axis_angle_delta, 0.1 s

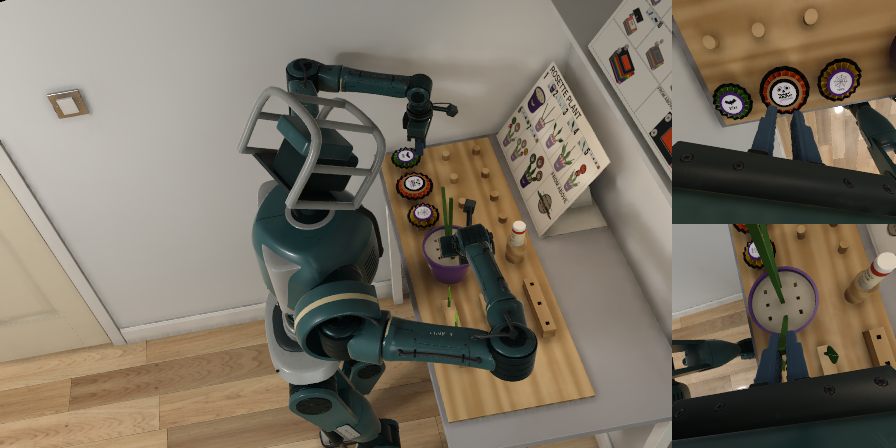R 359 74 223, 2 56 -83, 100 -5 0, 7. L 353 452 201, 0 0 -100, -43 -90 0, 18. Base. Camera 49 -960 1609, 2 65 -76, 98 -15 -10

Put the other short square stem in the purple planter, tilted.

right position: -0.1 0.3 -0.6; gripper: 0.0
left position: 0.0 0.0 0.0
base: 0.0 0.0 0.0
